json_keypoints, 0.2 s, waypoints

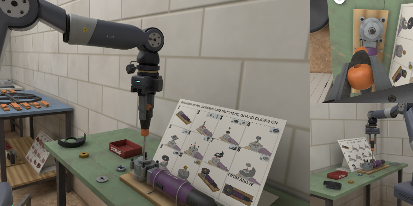R 556 60 249, 1 0 -100, 73 68 1, 31. Camera 348 -617 411, 32 93 -17, 95 -32 6
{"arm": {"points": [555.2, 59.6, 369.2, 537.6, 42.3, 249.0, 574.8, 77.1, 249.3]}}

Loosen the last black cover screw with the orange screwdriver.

{"arm": {"points": [554.1, 60.8, 366.6, 552.3, 50.3, 246.6, 558.6, 69.7, 246.6]}}
